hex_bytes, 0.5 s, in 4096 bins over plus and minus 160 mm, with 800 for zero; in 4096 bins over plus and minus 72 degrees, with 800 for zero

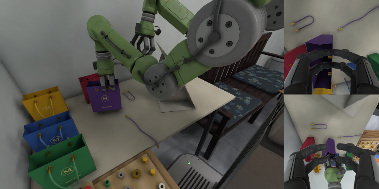R -14 237 639, -24 95 -21, 59 -3 -80, 22, tips 18 -19 130, 18 19 131, -18 19 131, -18 -19 131. L -157 350 526, -1 100 0, 17 0 -99, 0, tips 19 7 129, 18 -6 130, -18 -6 130, -18 7 130. Base. Camera 509, -1 59 81, 100 2 0

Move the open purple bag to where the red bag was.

ABC5598C968A81B33BD30800800800800800800800800800800800800C7B659800805807CD6FF8800800800800800800800800800800800800800800800
